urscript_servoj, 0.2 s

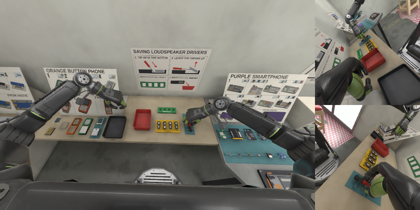R joints 44 55 -62 101 94 -60 -58, 405 -186 29, 2 1 -100, 2 100 1, 9, tips 15 34 124, 24 58 125, 6 58 125, -10 41 58, -22 41 53. L joints 48 54 -48 95 100 -78 -60, 448 231 118, 1 -1 -100, -2 100 -1, 2, tips 18 -35 106, 18 -59 108, 6 -43 74, -10 -40 66, -22 -39 60. Torso joints 442. Base. Camera 98 2 604, 62 2 -79, 3 -100 0
servoj([0.7657, 0.9627, -1.0775, 1.7679, 1.6456, -1.0423, -1.0161]) # right
rq_move(231) # right
set_thumb([0.015, 0.034, 0.124]) # right
set_index([0.024, 0.058, 0.125]) # right
set_middle([0.006, 0.058, 0.125]) # right
set_ring([-0.010, 0.041, 0.058]) # right
set_little([-0.022, 0.041, 0.053]) # right
servoj([0.8448, 0.9503, -0.8305, 1.6608, 1.7387, -1.3564, -1.0476]) # left
rq_move(251) # left
set_thumb([0.018, -0.035, 0.106]) # left
set_index([0.018, -0.059, 0.108]) # left
set_middle([0.006, -0.043, 0.074]) # left
set_ring([-0.010, -0.040, 0.066]) # left
set_little([-0.022, -0.039, 0.060]) # left
set_torso([0.442])
set_base([0.000, 0.000, 0.0000])

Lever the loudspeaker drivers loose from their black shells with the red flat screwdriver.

servoj([0.7688, 0.9578, -1.0818, 1.7652, 1.6376, -1.0479, -1.0114]) # right
rq_move(255) # right
set_thumb([0.016, 0.041, 0.122]) # right
set_index([0.023, 0.055, 0.124]) # right
set_middle([0.006, 0.056, 0.123]) # right
set_ring([-0.010, 0.042, 0.058]) # right
set_little([-0.021, 0.041, 0.053]) # right
rq_move(250) # left
set_thumb([0.018, -0.035, 0.107]) # left
set_middle([0.006, -0.043, 0.075]) # left
set_little([-0.021, -0.039, 0.060]) # left
set_base([0.000, 0.000, -0.0001])
